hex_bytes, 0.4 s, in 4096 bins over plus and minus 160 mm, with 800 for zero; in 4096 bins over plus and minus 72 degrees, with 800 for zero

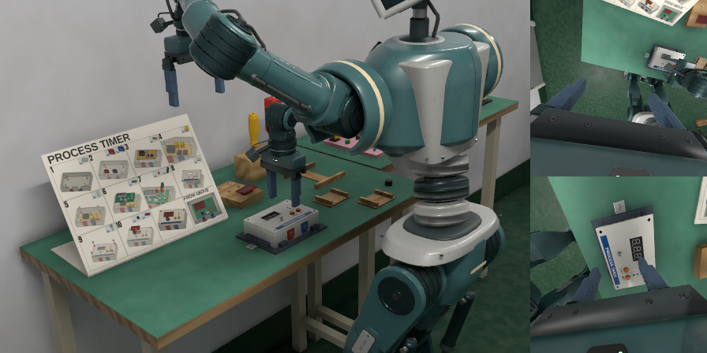R 16 707 1558, -1 100 1, -71 -1 71, 67. L -153 380 1363, 0 100 0, 71 0 71, 110. Base. Camera 818, -2 38 92, 100 4 0

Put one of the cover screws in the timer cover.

80080080080080080064880080080080080080000088576D86A
